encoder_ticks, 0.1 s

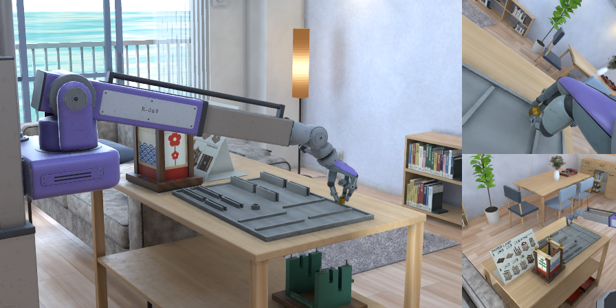R joints 6 77 259 -3 -40 5, 880 -77 827, 0 0 -100, 99 -16 0, 14, tips 14 33 122, 24 62 123, 6 62 122, -8 28 64, -17 31 57. Torso joints 696. Base. Camera -507 -1617 1399, 53 82 -21, 84 -54 -1
2115,2924,259,2009,1594,2110,14,14,33,122,24,62,123,6,62,122,-8,28,64,-17,31,57,696,0,0,2048

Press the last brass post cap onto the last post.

2096,2942,239,2025,1576,2085,0,16,46,117,23,55,121,6,56,120,-8,28,62,-16,31,58,696,0,0,2048
